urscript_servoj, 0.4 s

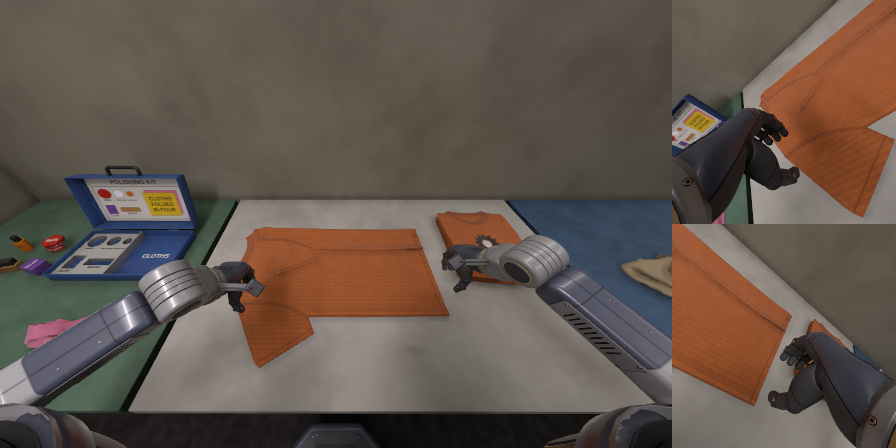R joints 81 70 -87 114 53 -69 33, 461 -307 951, 0 0 -100, 100 0 0, 51, tips 15 14 124, 21 80 125, 4 80 125, -13 80 121, -28 82 109. L joints 74 66 -92 130 41 -81 53, 408 223 950, 0 1 -100, -100 -1 0, 52, tips 15 -14 124, 21 -80 125, 4 -80 125, -13 -80 121, -28 -83 109. Torso joints 582. Base. Head 0 42. Camera 117 0 1450, 74 0 -67, 0 -100 0
servoj([1.4123, 1.2163, -1.5212, 1.9941, 0.9259, -1.2043, 0.5743]) # right
rq_move(119) # right
set_thumb([0.015, 0.014, 0.124]) # right
set_index([0.021, 0.080, 0.125]) # right
set_middle([0.004, 0.080, 0.125]) # right
set_ring([-0.013, 0.080, 0.121]) # right
set_little([-0.028, 0.082, 0.109]) # right
servoj([1.2944, 1.1600, -1.6072, 2.2633, 0.7079, -1.4162, 0.9204]) # left
rq_move(118) # left
set_thumb([0.015, -0.014, 0.124]) # left
set_index([0.021, -0.080, 0.125]) # left
set_middle([0.004, -0.080, 0.125]) # left
set_ring([-0.013, -0.080, 0.121]) # left
set_little([-0.028, -0.083, 0.109]) # left
set_torso([0.582])
set_base([0.000, 0.000, 0.0000])
set_head([-0.0006, 0.7335])

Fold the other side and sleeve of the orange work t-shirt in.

servoj([1.4439, 1.1704, -1.5927, 1.9895, 0.8558, -1.1497, 0.5601]) # right
rq_move(150) # right
set_thumb([0.016, 0.024, 0.123]) # right
set_index([0.021, 0.074, 0.125]) # right
set_middle([0.004, 0.077, 0.124]) # right
set_ring([-0.013, 0.077, 0.121]) # right
set_little([-0.028, 0.080, 0.109]) # right
servoj([1.3618, 1.1039, -1.7725, 2.3354, 0.5598, -1.3949, 0.9799]) # left
rq_move(135) # left
set_thumb([0.016, -0.020, 0.124]) # left
set_index([0.021, -0.077, 0.125]) # left
set_middle([0.004, -0.078, 0.125]) # left
set_ring([-0.013, -0.079, 0.121]) # left
set_little([-0.028, -0.080, 0.109]) # left
